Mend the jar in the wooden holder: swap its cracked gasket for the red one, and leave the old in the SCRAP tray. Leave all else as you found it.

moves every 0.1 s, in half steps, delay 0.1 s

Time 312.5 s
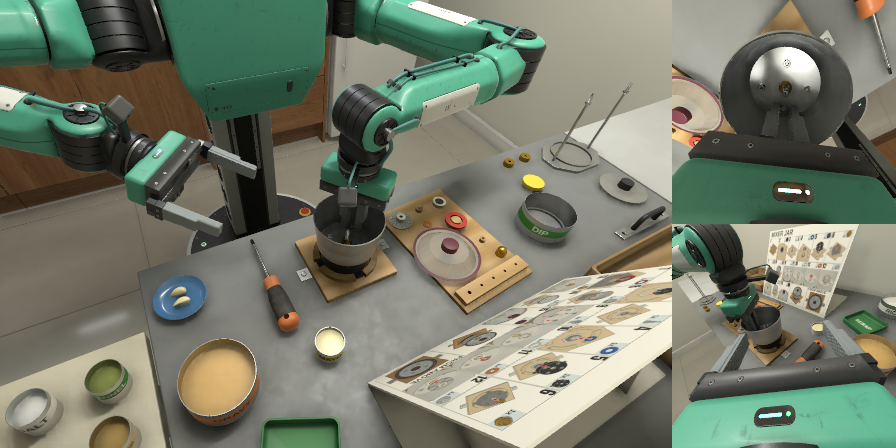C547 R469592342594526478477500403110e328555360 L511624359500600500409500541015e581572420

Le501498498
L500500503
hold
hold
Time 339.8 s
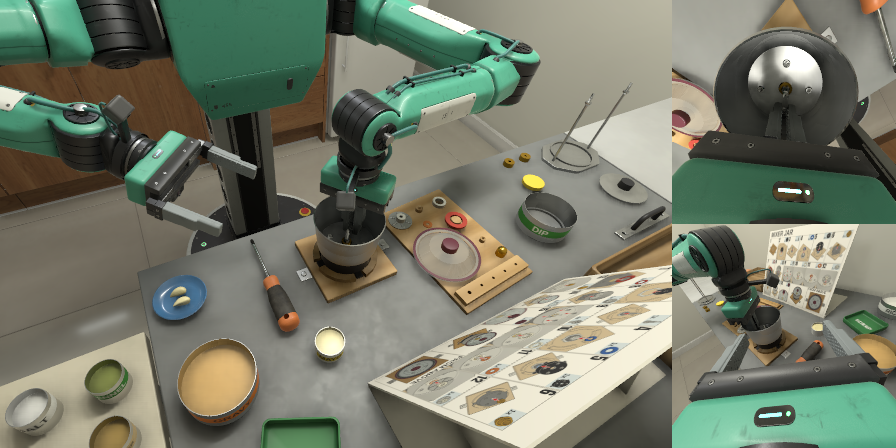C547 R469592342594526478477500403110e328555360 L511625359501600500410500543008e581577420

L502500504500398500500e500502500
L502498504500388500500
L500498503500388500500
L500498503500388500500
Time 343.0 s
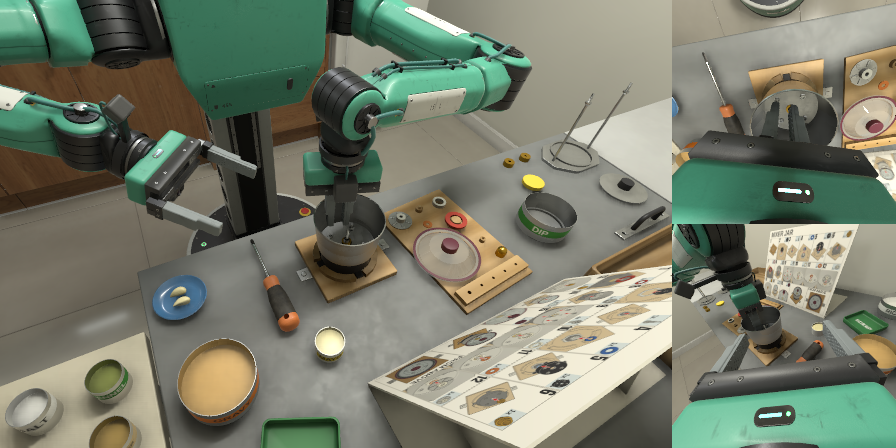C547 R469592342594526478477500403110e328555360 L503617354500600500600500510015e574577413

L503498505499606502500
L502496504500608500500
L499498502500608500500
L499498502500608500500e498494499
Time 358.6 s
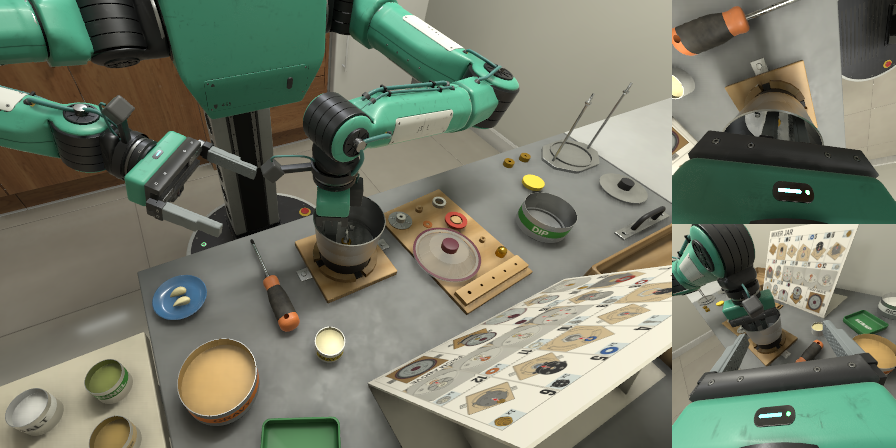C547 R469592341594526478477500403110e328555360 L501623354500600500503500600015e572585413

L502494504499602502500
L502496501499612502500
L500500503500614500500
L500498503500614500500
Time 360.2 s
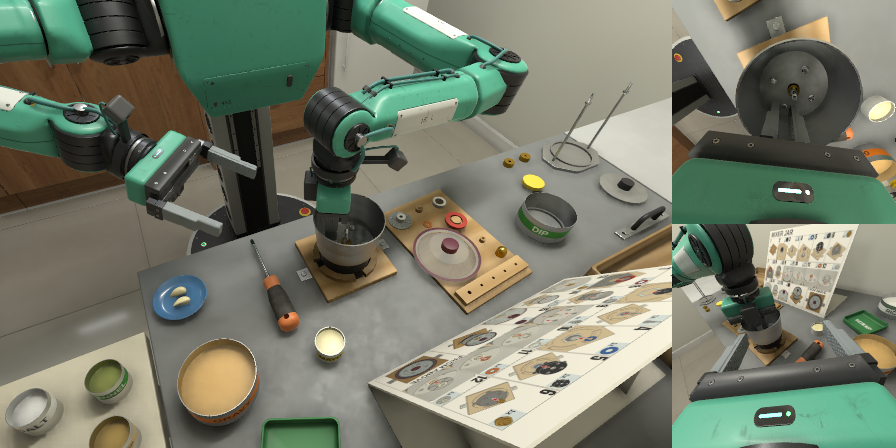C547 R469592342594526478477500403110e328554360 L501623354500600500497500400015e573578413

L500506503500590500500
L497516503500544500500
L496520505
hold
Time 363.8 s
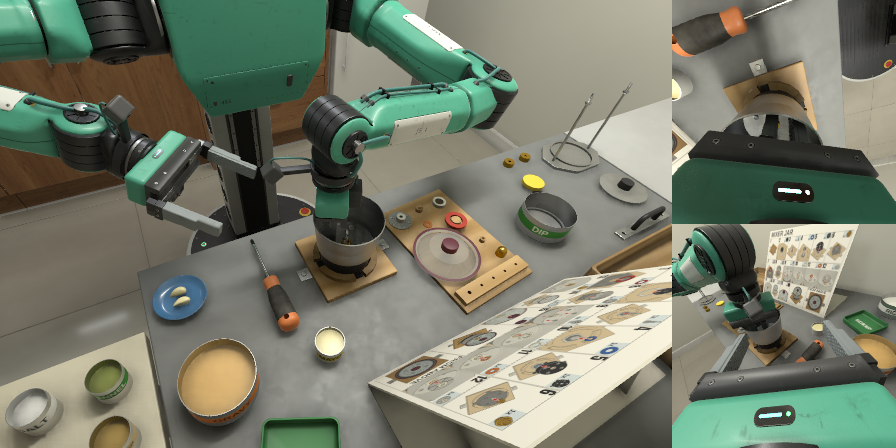C547 R469592342594526478477500403110e328554360 L501625354500600500502500600015e572586413

L504486501500570500500e501484498
L503494503500602500500e504482501
L502498504499612502500
L500498503499614502500
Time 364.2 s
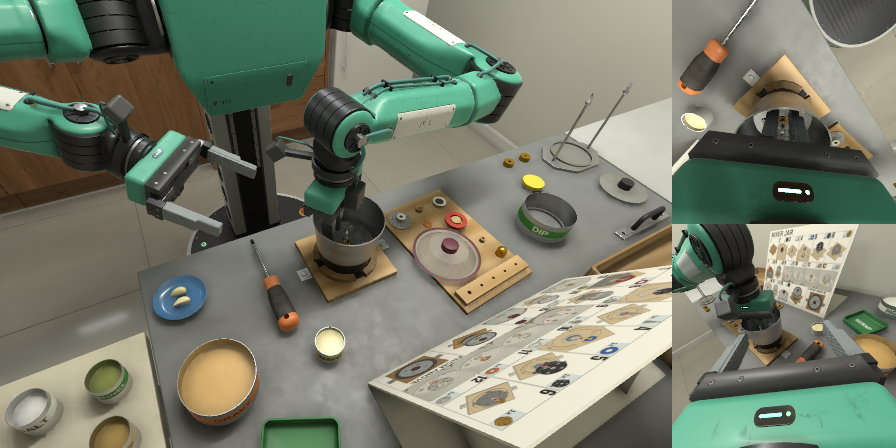C547 R469592342594526478477500403110e328554360 L502623354500600500552500585015e572583413

L500498503500614500500
L502498501500614500500e501486498
L500498503500614500500
L500498503500614500500
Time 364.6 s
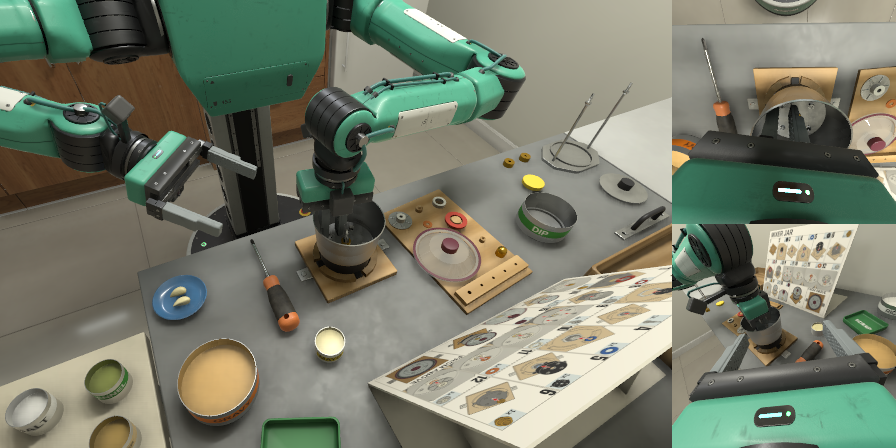C547 R469592342594526478477500403110e328554360 L502623354500600500598500518015e573581413

L500498503500616500500
L499498504500616500500
L500498503500614500500e498492499
L500498503500614500500
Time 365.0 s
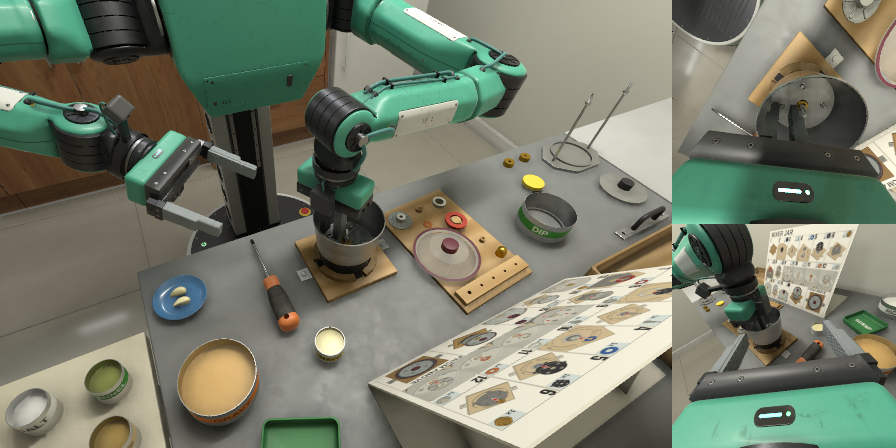C547 R469592342594526478477500403110e328554360 L502623354500600500585500447015e573580413

L500498503500614500500
L499500504500614500500
L500498503500614500500e500490497
L502498501500614500500
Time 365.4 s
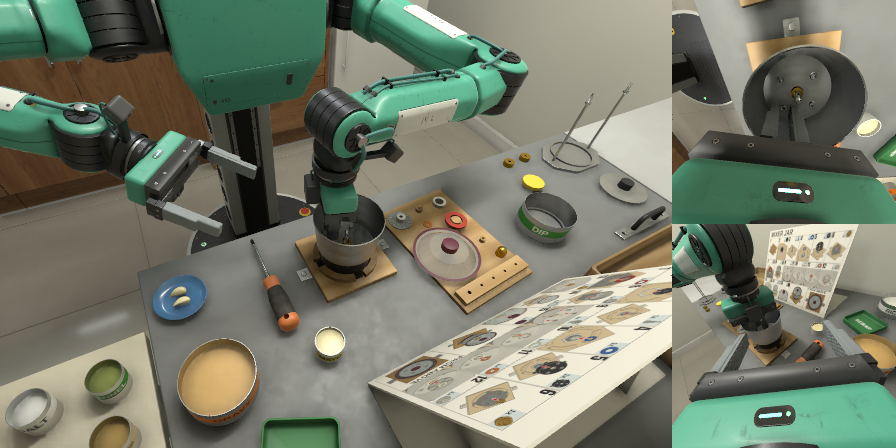C547 R469592342594526478477500403110e328554359 L502623354500600500518500402015e573578413

L502498501500616500500
L500504503499590502500
L496516505499544502500
L496518505500512500500
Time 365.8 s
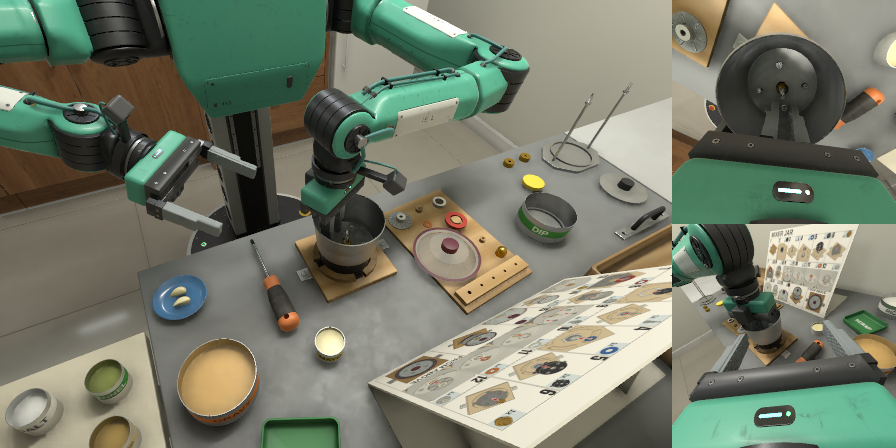C547 R469592342594526478477500403110e328554360 L501624354500600500441500419015e573577413

L497510503
hold
L500500503
hold
L500500503500500500485
hold
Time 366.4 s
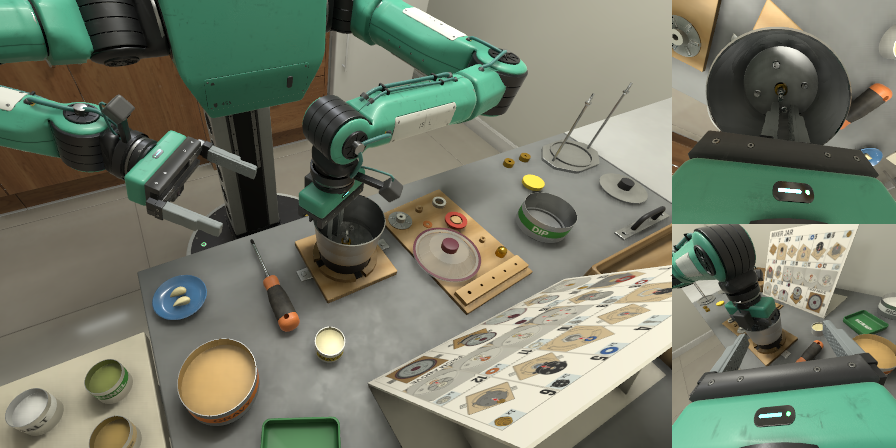C547 R469592342594526478477500403110e328554360 L501625354500600500440500420015e573579413

hold
hold
L500500503500474500500
L500500503500430500500e500498500
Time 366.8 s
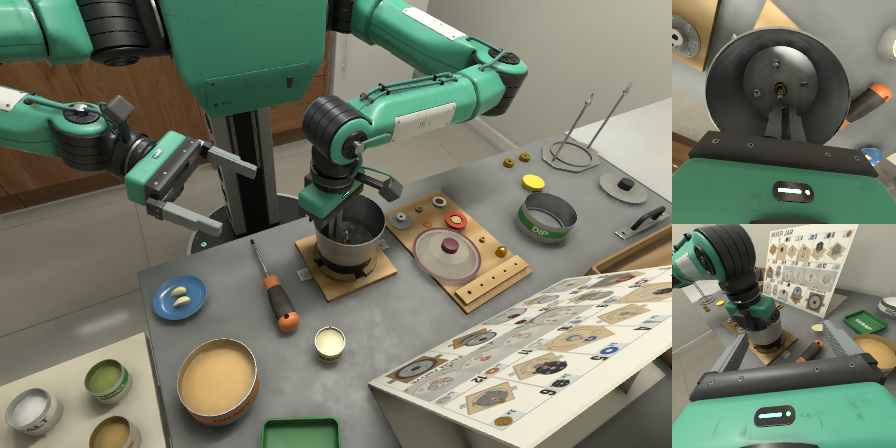C547 R469592342594526478477500403110e328554360 L501625354500600500440500420008e573579413

L500500503500398500500
L500500503500386500500
L500500503500386500500
L502500504500386500500
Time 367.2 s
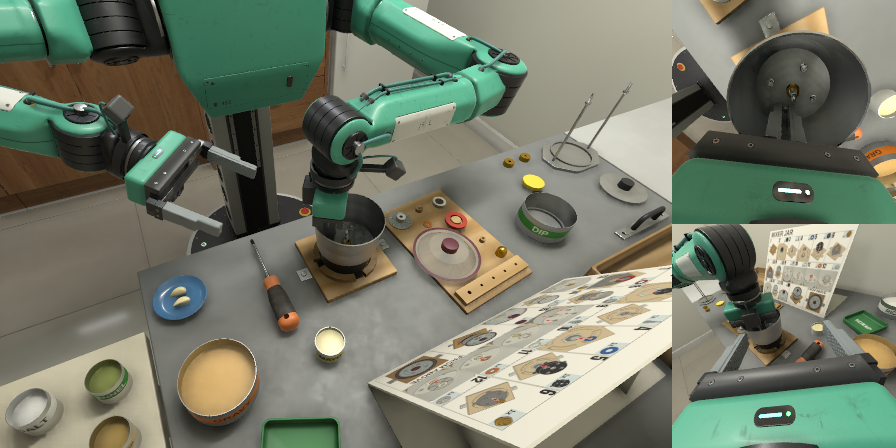C547 R469592342594526478477500403110e328554360 L501625354500600500499500400008e573579413

L502500504500384500500
L500500506501384498500e497508500
L500502506501384498500
L500502506501384498500
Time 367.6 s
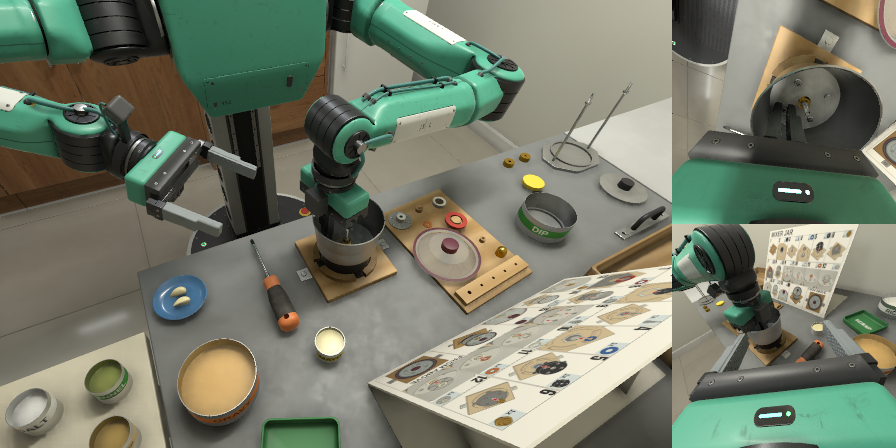C547 R469592342594526478477500403110e328554360 L501625354499600500574500432008e573582413

L500502506503384500500e495508496
L502502504503386500500
L502502504501384498500
L502502504501384498500
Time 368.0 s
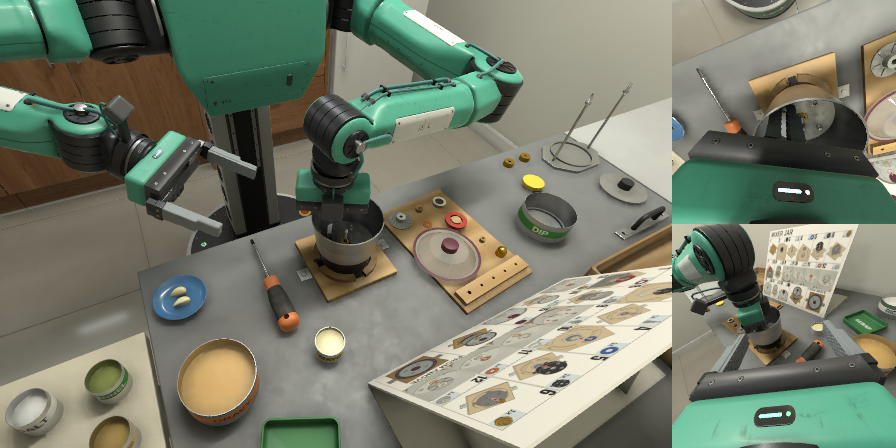C547 R469592342594526478477500403110e328554360 L501625354499600500600501509008e573583413

L502502504501384498500
L502502504501384498500e496512499
L500502503501384498500
L499502504500386500500
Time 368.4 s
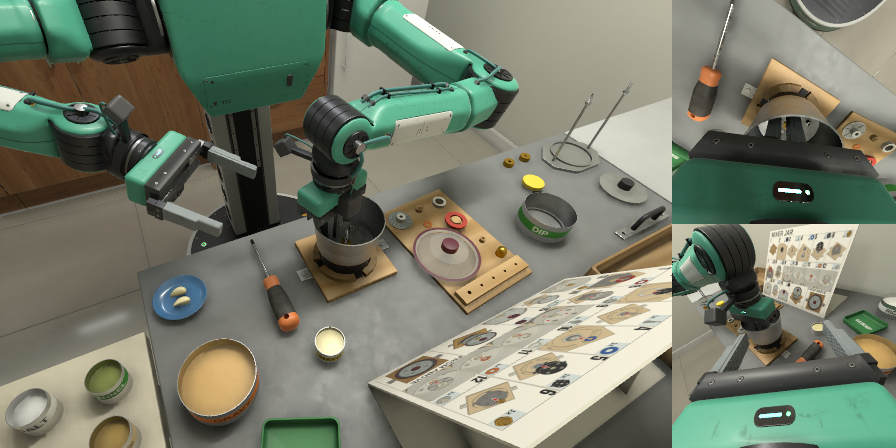C547 R469592342594526478477500403110e328554360 L501625354500600500567500574008e572586413

L499502504500410500510e497512500
L500502503500454500507
hold
L502500504
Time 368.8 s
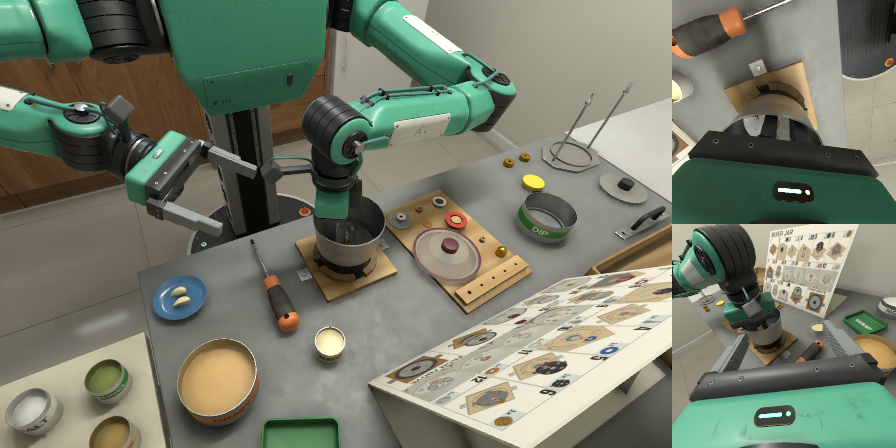C547 R469592342594526478477500403110e328554360 L501625354500600500502500600015e571587413

L503494503
L504482501e504480498
L504478501500526500500e507458498
L503484503500570500500e508458499
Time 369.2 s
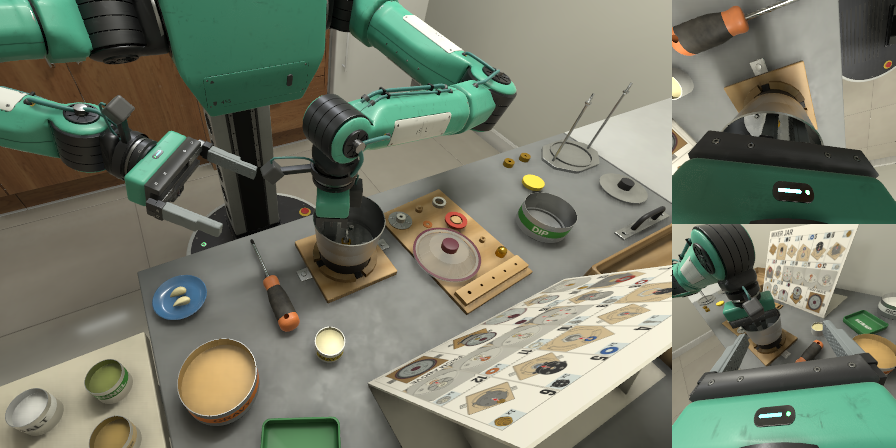C547 R469592342594526478477500403110e328554360 L501624354500600500501500600015e572586413

L502494504500602500500e504480501
L500500503500614500500
L500498500499614502500
L500500503500614500500e500494500
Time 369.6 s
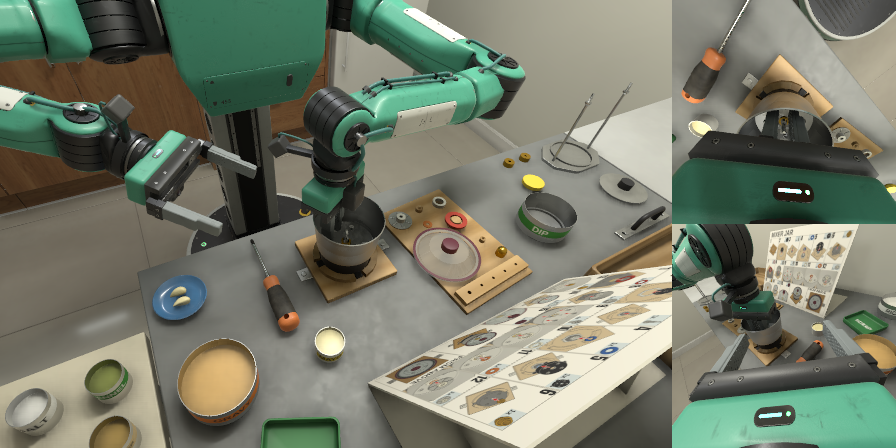C547 R469592342594526478477500403110e328554359 L502622354500600500561500579015e573580413

L502498504500614500500
L500498503500616500500
L500498503500616500500e501490498
L500498503500614500500
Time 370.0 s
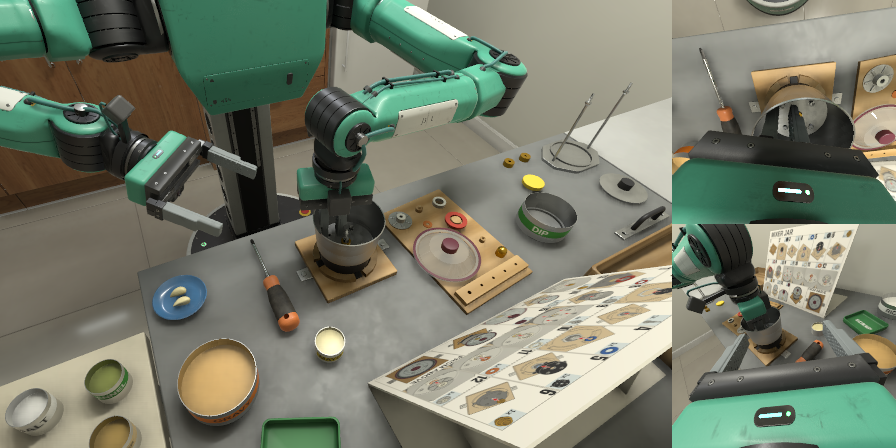C547 R469592342594526478477500403110e328554359 L502623354500600500600500508015e573579413

L499496504500614500500
L500496503500614500500
L500498503500614500500e498494499
L500500503500614500500
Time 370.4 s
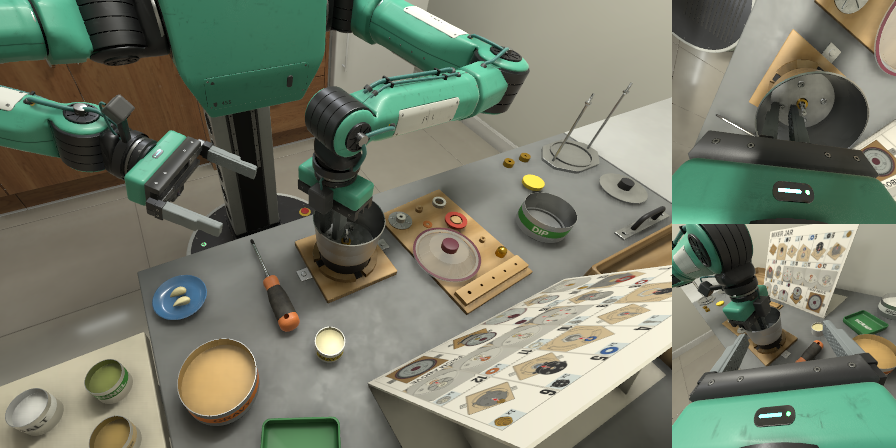C547 R469592342594526478477500403110e328554360 L502622354500600500573500431015e573578413

L500498503500616500500
L500500503500616500500
L500498503500614500500e498494499
L500498503500614500500
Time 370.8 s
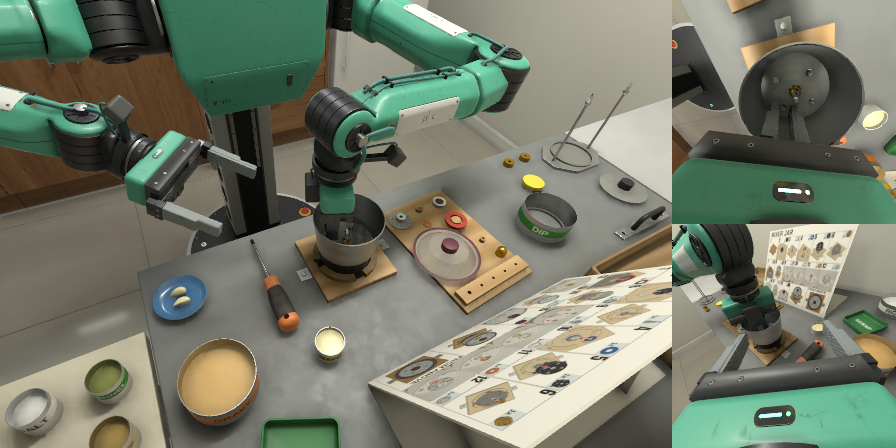C547 R469592342594526478477500403110e328554360 L501623354500600500497500400015e573577413

L500504503500590500500
L497516503500546500500
L497518503
hold
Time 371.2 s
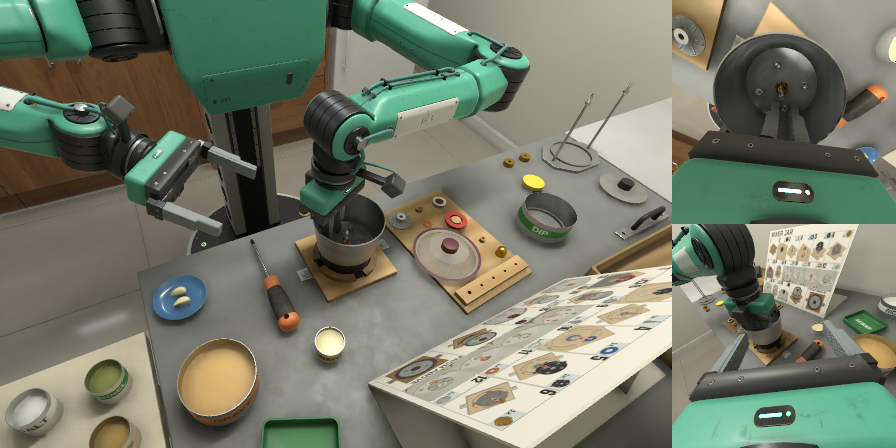C547 R469592342594526478477500403110e328554359 L501624354500600501440501420015e573577413

hold
hold
L500500503500500500485
hold
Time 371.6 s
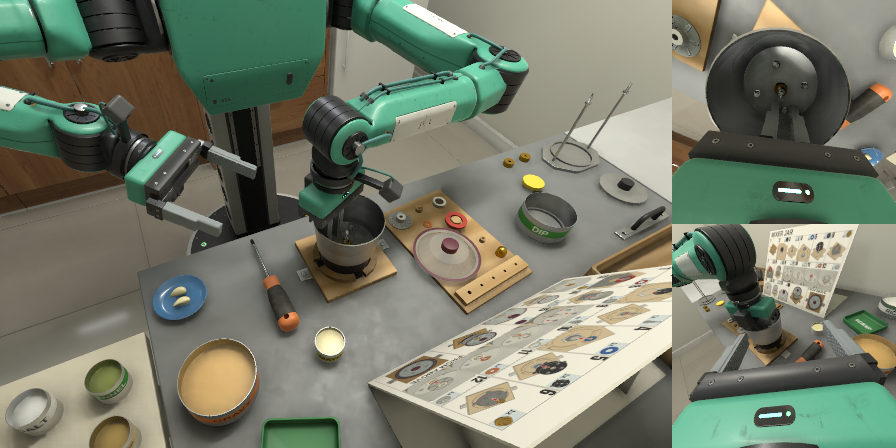C547 R469592342594526478477500403110e328554359 L501625354500600501440500420015e573578413

hold
hold
L500500503500474500500
L500500503500430500500
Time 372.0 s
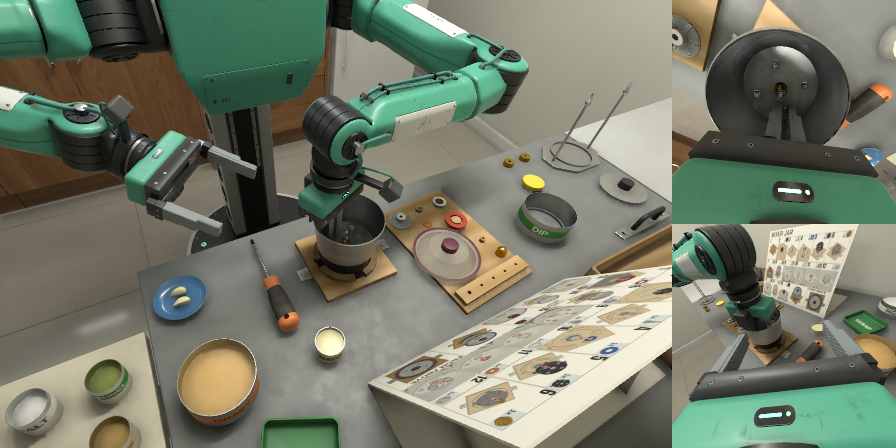C547 R469592342594526478477500403110e328554359 L501625354500600501441501419008e573578413

L500500503500398500500
L500500503498386499500
L502500504498384499500e500504500
L502500504500384500500
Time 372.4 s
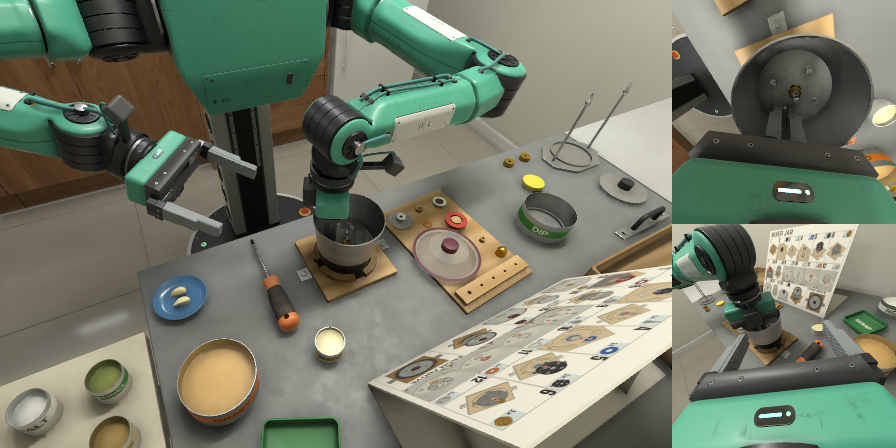C547 R469592342594526478477500403110e328554359 L501625354500600500509500400008e573580413

L502500504500384500500
L500500506501384498500
L500500506501384498500
L500500506501384498500e496510499
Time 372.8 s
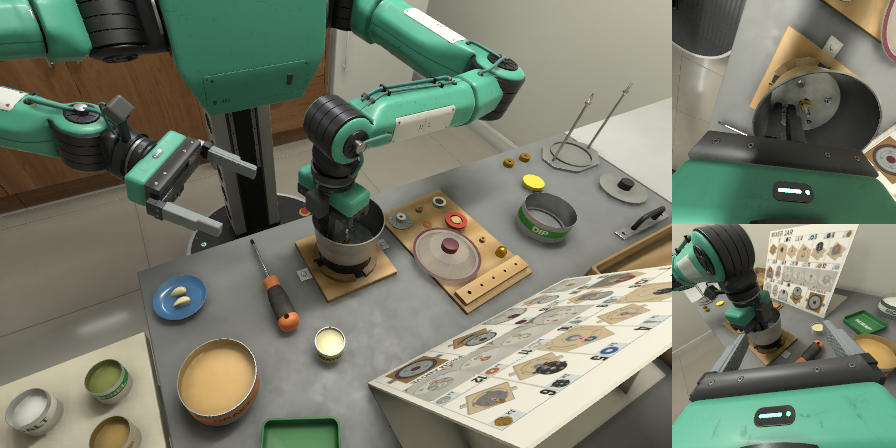C547 R469592342594526478477500403110e328554359 L501625354500600499580500440008e573581413

L502500504503384500500
L500500503502386501500
L500500506500384500500e497508497
L500500506501384498500
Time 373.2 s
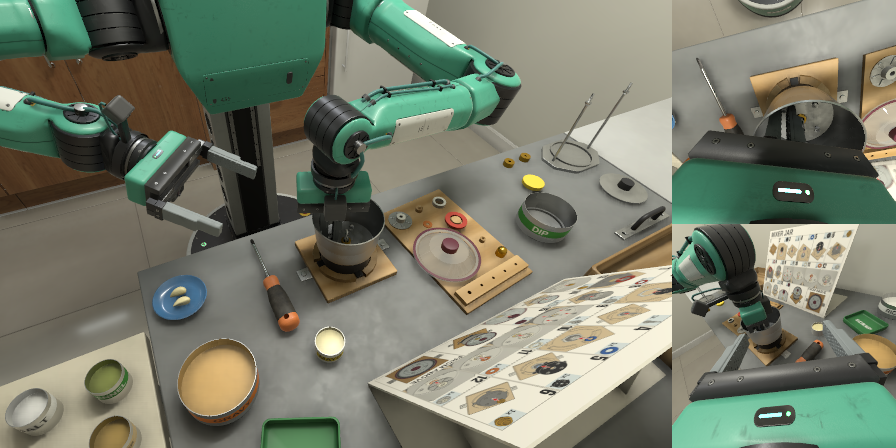C547 R469592342594526478477500403110e328554359 L501625354499600500598501520008e572584413

L502500504501384498500
L502500504501384498500
L500500503500386500500e496510499
L500500503500386500500e501484498
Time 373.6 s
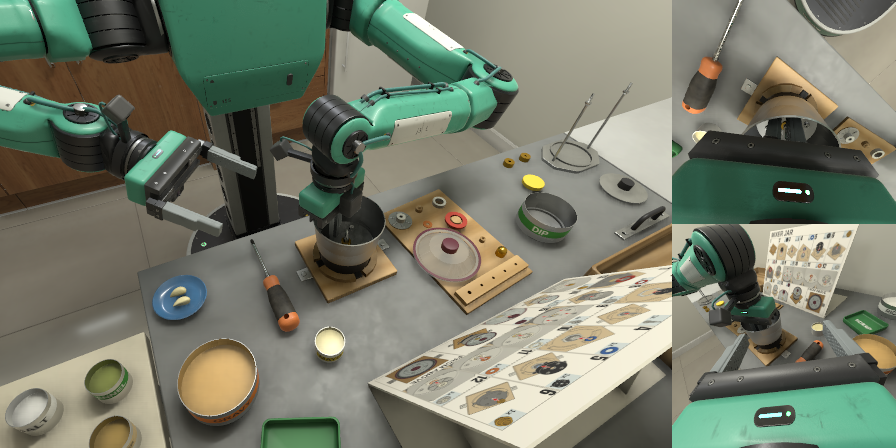C547 R469592342594526478477500403110e328554359 L501625354500600500551500586008e572586413

L500500503500410500510
L500500503500454500507
L500500503
hold
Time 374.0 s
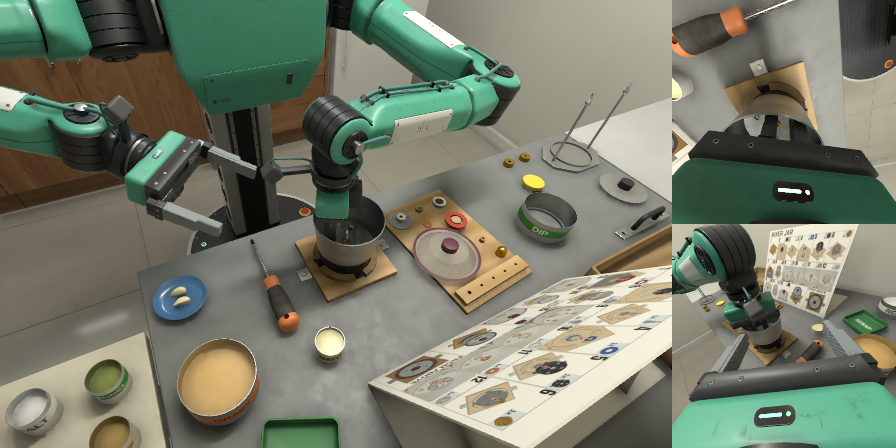C547 R469592342594526478477500403110e328554359 L501625354500600500501500600015e572584413

L503494503
L503482503
L504478501500526500500e501482498
L503486503500570500500e501482498
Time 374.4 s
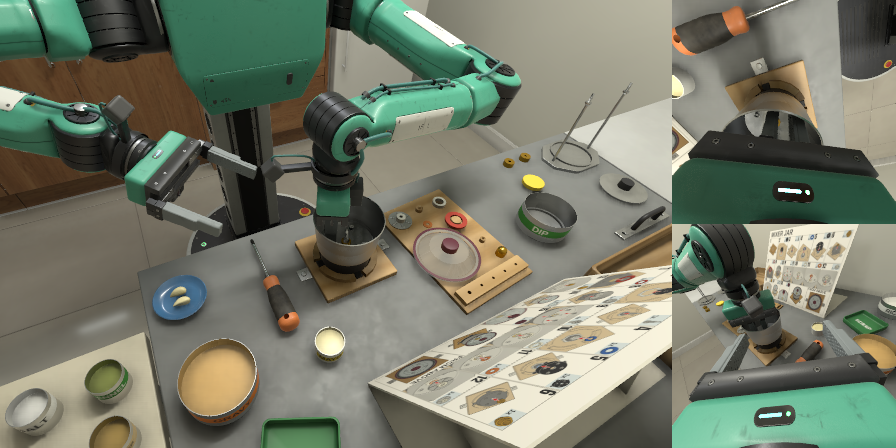C547 R469592342594526478477500403110e328554359 L501624354500600500502500600015e572583413

L503494503500602500500e503486500
L500498503500612500500
L500498503500614500500
L500498503500614500500
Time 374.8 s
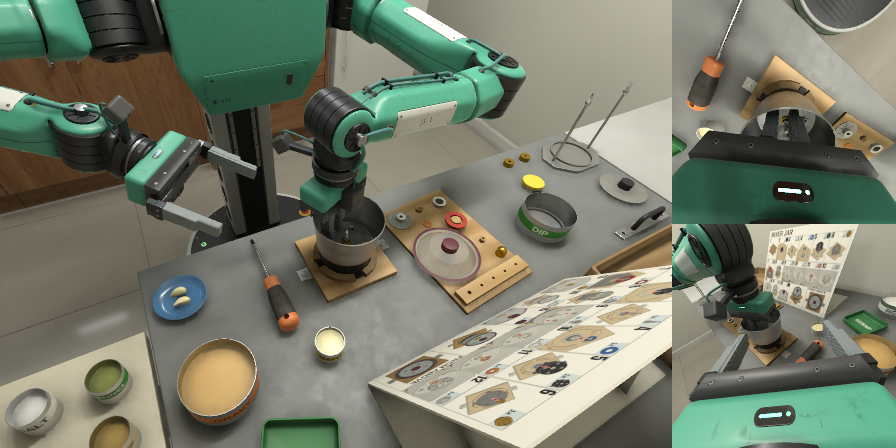C547 R469592342594526478477500403110e328554359 L502623354500600500569500573015e573580413

L500498503500614500500e500492500
L500498503502614501500
L500498503500616500500
L500500503500616500500e501490498
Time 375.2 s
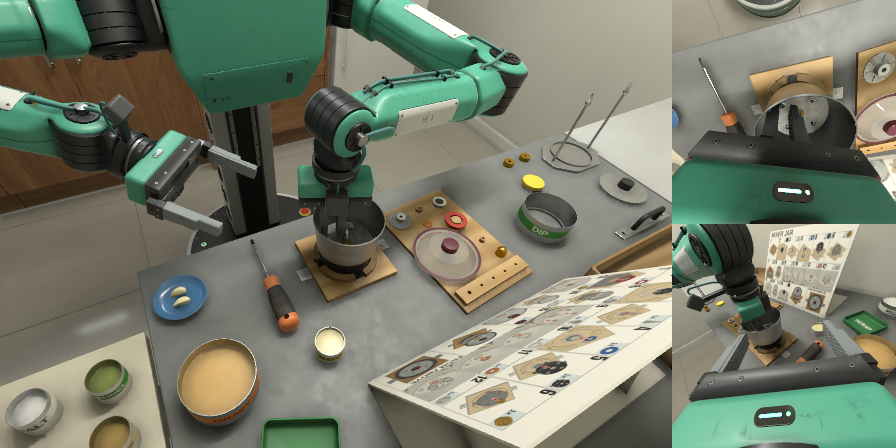C547 R469592342594526478477500403110e328554359 L502622354500600500600500498015e573579413

L499498504500614500500
L500498503500614500500
L500498503500614500500
L500498503500616500500e498494499
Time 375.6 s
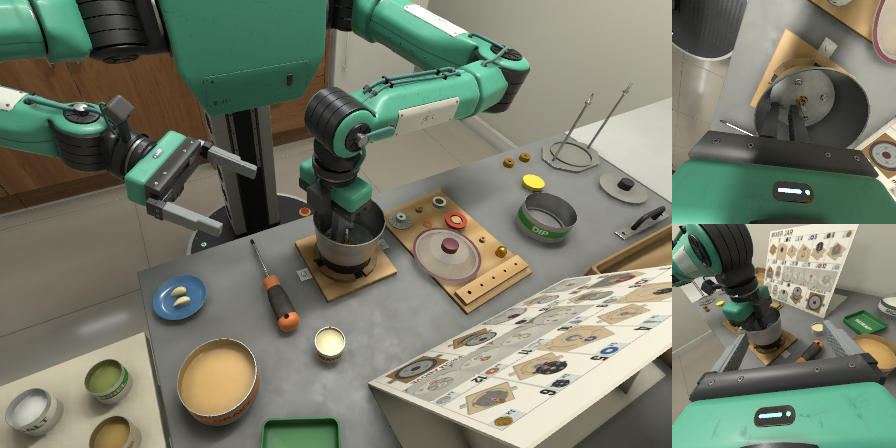C547 R469592342594526478477500403110e328554359 L502623354500600500565500424014e573577413

L499498504500616500500
L500498503500614500500
L500500503500614500500
L502498501500614500500e500494500
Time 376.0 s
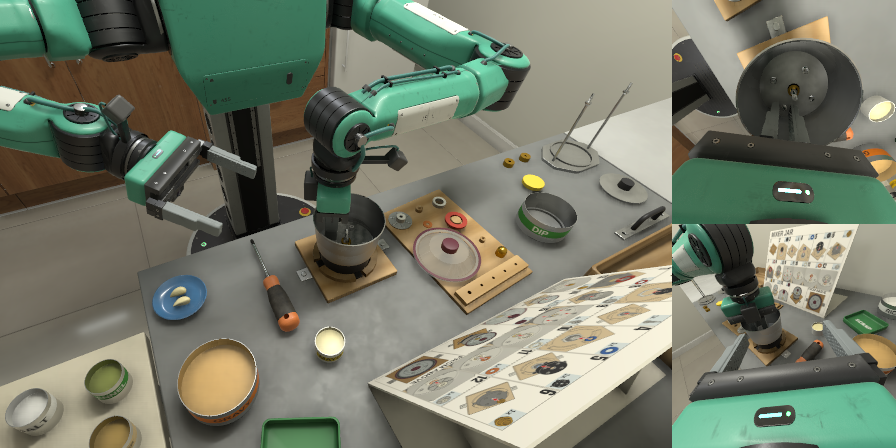C547 R469592342594526478477500403110e328554359 L501623354500600500487500401015e573576413

L500504503500590500500
L497514503500544500500
L496518505500512500500
hold
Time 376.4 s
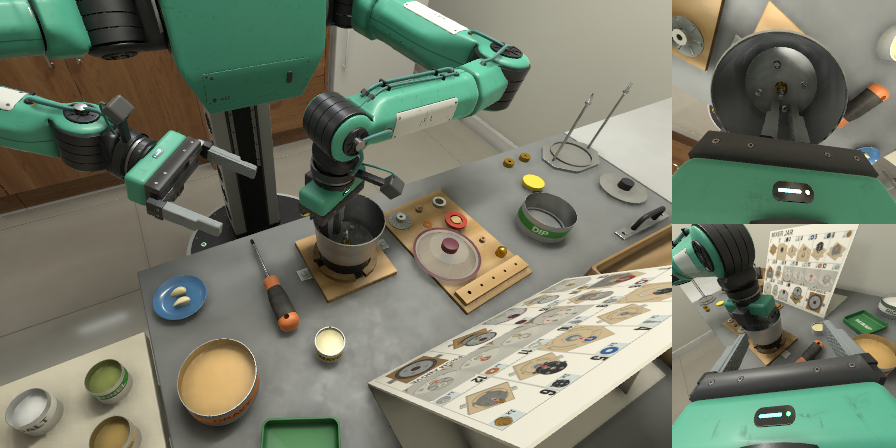C547 R469592342594526478477500403110e328554359 L501625354500600500440501420015e573576413

L500502503
hold
hold
L500498503500500500485
hold
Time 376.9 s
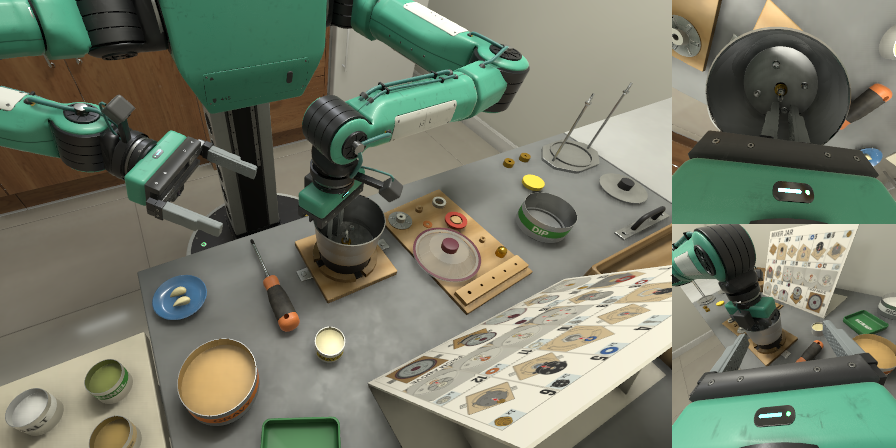C547 R469592342594526478477500403110e328554359 L501625354500600500440500420015e573577413

hold
hold
L500498503499474502500
L500498503499430502500e500504500
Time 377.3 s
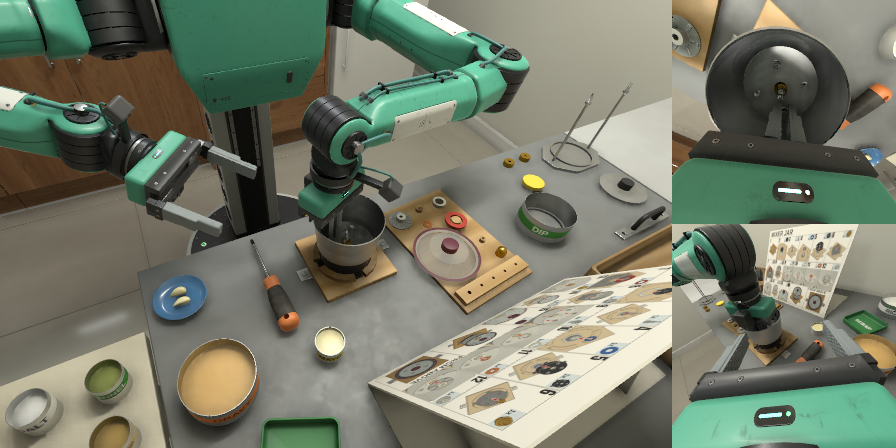C547 R469592342594526478477500403110e328554359 L501625354500600500440500420008e573577413

L500498503500398500500
L500498503500388500500
L500500503500386500500e498506499
L500500503500386500500
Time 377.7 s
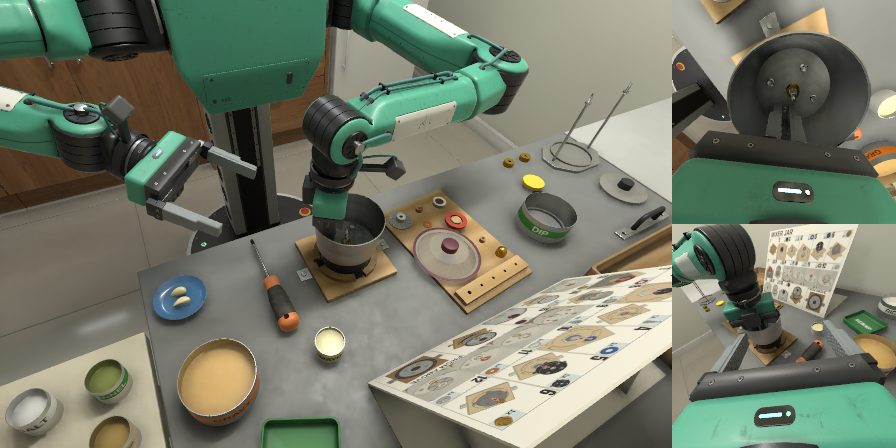C547 R469592342594526478477500403110e328554359 L501625354500600500499500400008e573578413

L502500504500386500500
L500500506501384498500
L500500506501382498500e497504497
L500500506501384498500
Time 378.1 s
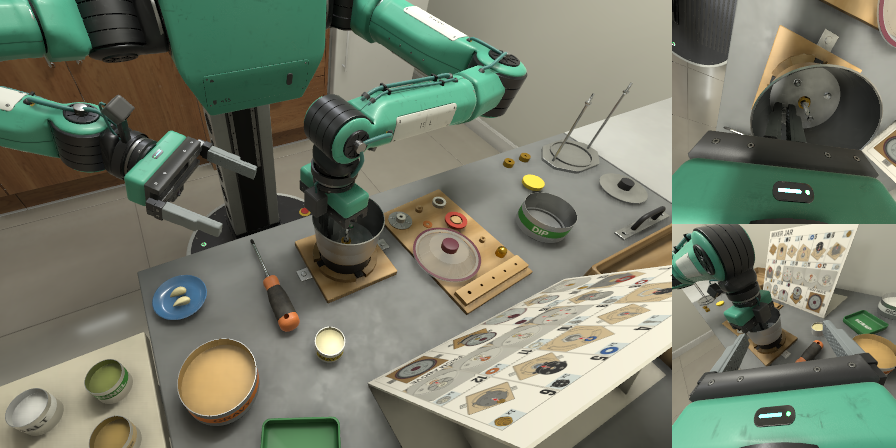C547 R469592342594526478477500403110e328554359 L501625354499600499573500432008e573580413

L502500504503386500500
L500500506502386501500
L500500506500384500500
L500500506501384498500
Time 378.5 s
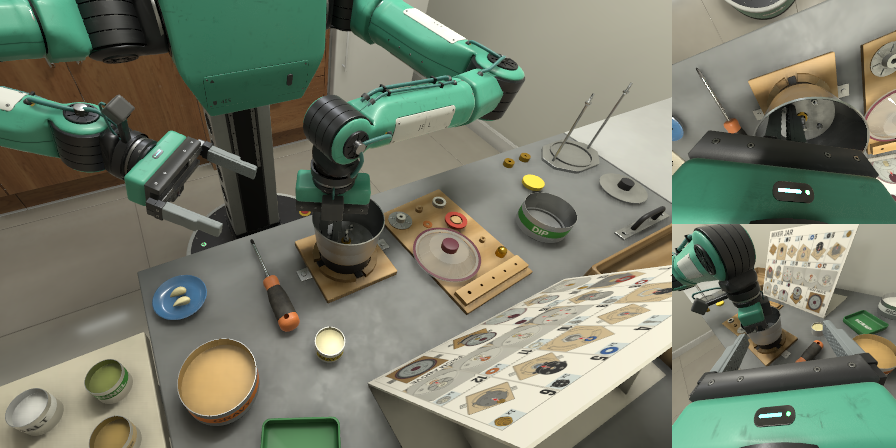C547 R469592342594526478477500403110e328554359 L501625354500600500600500499008e573581413

L500500506501386498500e494508498
L502500504501386498500
L499500504500384500500
L499500504500384500500e496514499
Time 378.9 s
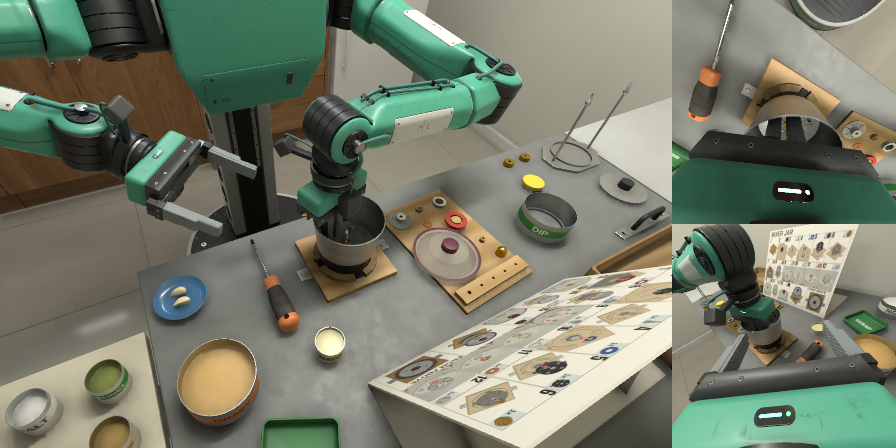C547 R469592342594526478477500403110e328554359 L501625354500600500560500580008e572583413

L499500504500410500510
L499500504500456500507
L500500503500488500500
hold
